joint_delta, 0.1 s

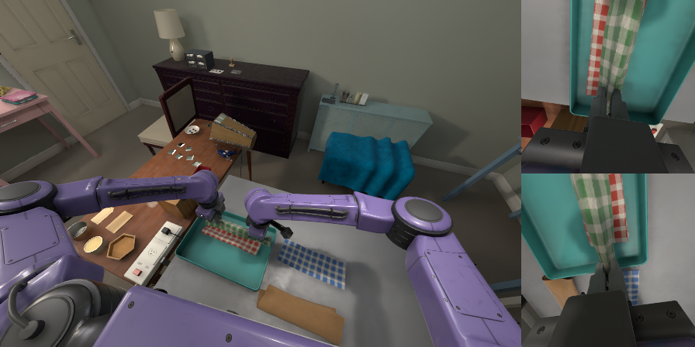R joints 83 8 80 100 -70 -97 41, 364 74 120, 0 -1 -100, 99 -13 0, 8. L joints 91 71 71 127 -75 -89 -14, 388 254 121, 0 0 -100, -99 13 0, 10. Torso joints 776. Base. Camera 127 19 729, 64 15 -75, 23 -97 0

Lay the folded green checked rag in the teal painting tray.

R480438493457482508519498 L483569486518464521452497 B500500500
